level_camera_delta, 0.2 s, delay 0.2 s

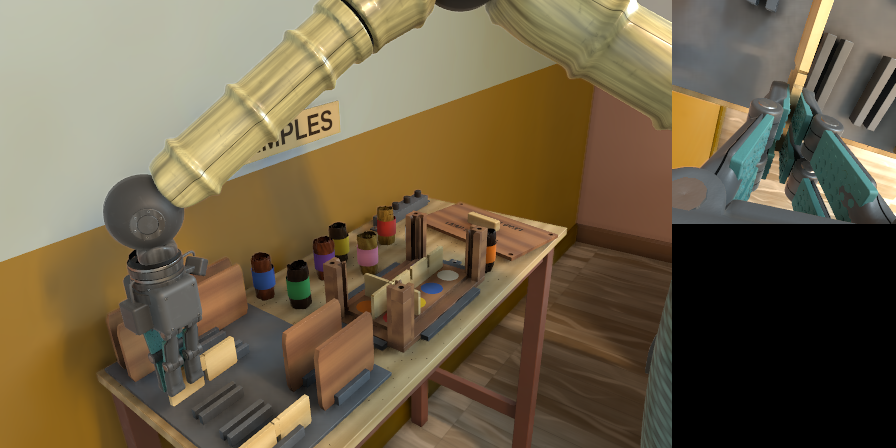R -235 441 550, -1 100 0, 78 1 -62, 5. Camera 507, -2 40 92, 100 6 0

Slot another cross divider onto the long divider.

R537430535499531500495
